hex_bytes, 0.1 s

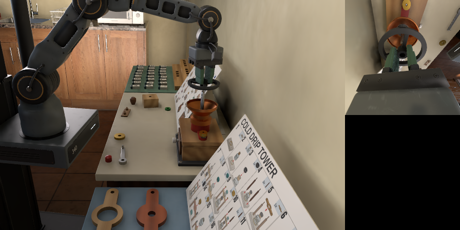R 111 279 914, 1 100 0, -93 1 -37, 22. Base. Camera 547, 1 41 91, 100 -3 0

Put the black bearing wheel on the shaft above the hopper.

7FD80285C800800800FF4800800800
